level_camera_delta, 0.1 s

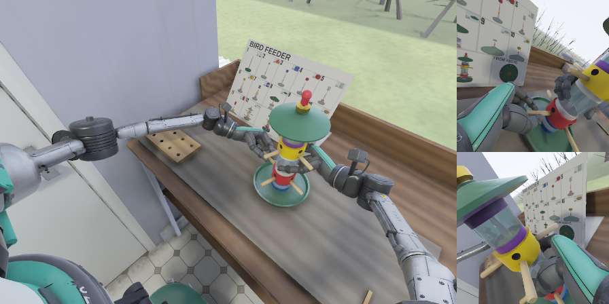R 147 463 386, -90 39 22, 23 0 97, 42, tips 16 16 124, 23 72 125, 7 75 124, -10 44 56, -22 42 51. L 118 524 449, 46 41 -79, -85 -5 -53, 0, tips 21 -36 125, 19 -58 125, 7 -43 74, -10 -40 66, -21 -39 60. Base. Camera 1538, -1 74 67, 100 1 0

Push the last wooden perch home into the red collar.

R500501499499500500485t502547483i497476492m499478492r500499500l501500500 L500499499500500500501t499500499m500500501r500500500l500500500 B500500500
